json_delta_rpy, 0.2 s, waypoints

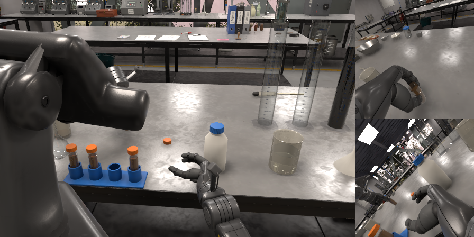R 453 299 79, -25 96 -9, 97 25 0, 50, tips 15 14 124, 24 79 125, 6 79 125, -10 40 66, -21 39 60. L 487 679 105, 34 1 -94, 3 -100 1, 22, tips 15 -27 124, 24 -63 125, 7 -64 125, -9 -41 57, -21 -40 51. Camera 8 -229 568, 57 69 -44, 77 -64 0

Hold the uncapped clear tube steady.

{"right": {"position": {"x": -0.1, "y": -0.3, "z": 0.0}, "thumb": {"thumb_x": 0.1, "thumb_y": -0.2, "thumb_z": 0.0}, "index": {"index_x": 0.1, "index_y": -0.6, "index_z": 0.1}, "middle": {"middle_x": 0.0, "middle_y": 0.2, "middle_z": 0.0}, "ring": {"ring_x": 0.0, "ring_y": 0.0, "ring_z": 0.3}, "little": {"little_x": -0.1, "little_y": 0.2, "little_z": 0.1}}, "left": {"position": {"x": -6.8, "y": -42.0, "z": 8.9}, "rotation": {"roll": -0.1, "pitch": 0.1, "yaw": -3.0}, "grip": 0.07, "thumb": {"thumb_x": 1.0, "thumb_y": -12.0, "thumb_z": -2.5}, "index": {"index_x": -1.0, "index_y": 5.5, "index_z": -2.0}, "middle": {"middle_x": -1.0, "middle_y": 5.0, "middle_z": -2.0}, "ring": {"ring_x": -1.0, "ring_y": -0.9, "ring_z": -0.7}, "little": {"little_x": 0.4, "little_y": 0.0, "little_z": -0.1}}}
